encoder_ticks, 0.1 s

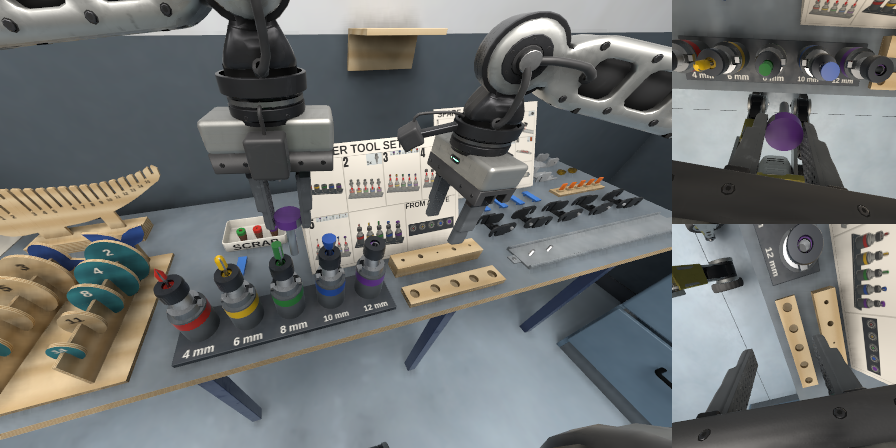R joints 108 63 -88 123 -73 100 152, 347 -240 235, 0 0 -100, 100 -1 0, 56. L joints 115 15 -86 101 -64 95 -100, 345 -4 287, 0 0 -100, -14 -99 0, 33. Torso joints 434. Base. Camera 122 -18 464, 73 -16 -66, -21 -98 0
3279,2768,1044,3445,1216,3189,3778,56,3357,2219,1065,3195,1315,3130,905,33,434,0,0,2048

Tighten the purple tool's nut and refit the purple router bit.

3279,2767,1044,3447,1216,3189,3780,56,3357,2221,1066,3196,1316,3130,905,23,434,0,0,1987
